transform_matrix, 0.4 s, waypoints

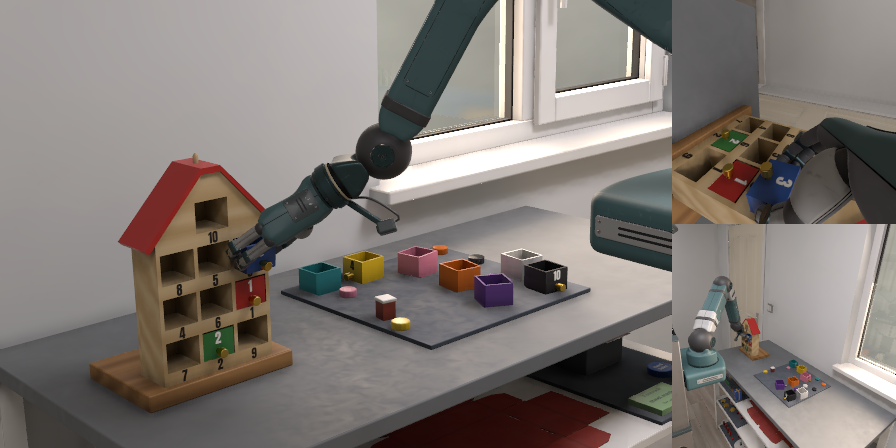R 508 451 193, 78 2 -63, -9 99 -8, 47, tips 15 15 124, 21 78 126, 4 78 125. Base. Camera -755 1270 638, 77 -58 -26, -61 -79 -3
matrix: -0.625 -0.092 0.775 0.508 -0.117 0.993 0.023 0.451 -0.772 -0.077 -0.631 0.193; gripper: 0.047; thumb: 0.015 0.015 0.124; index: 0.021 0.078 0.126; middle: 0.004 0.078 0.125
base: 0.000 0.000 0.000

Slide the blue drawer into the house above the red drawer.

matrix: -0.614 -0.098 0.784 0.507 -0.121 0.992 0.029 0.450 -0.780 -0.077 -0.621 0.193; gripper: 0.057; thumb: 0.015 0.010 0.124; index: 0.021 0.084 0.126; middle: 0.004 0.083 0.126
